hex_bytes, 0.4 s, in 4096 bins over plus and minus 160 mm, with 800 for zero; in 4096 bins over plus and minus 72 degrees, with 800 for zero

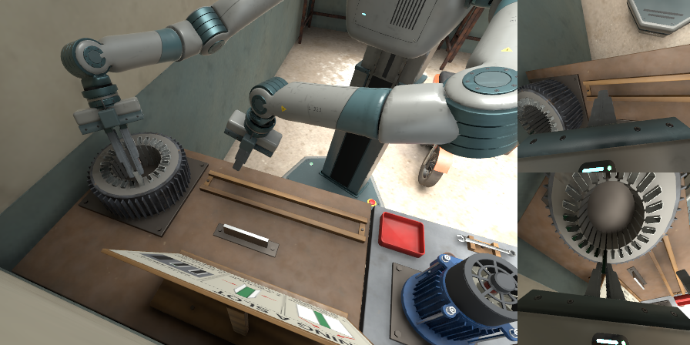R -296 508 416, 20 90 -40, 91 -1 43, 11. L -46 564 488, -30 95 11, 89 32 -32, 0. Base. Camera 670, 2 77 63, 100 -2 0

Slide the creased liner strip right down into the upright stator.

86F8028CE8057E07FBEC3800800800800800800F77800800800
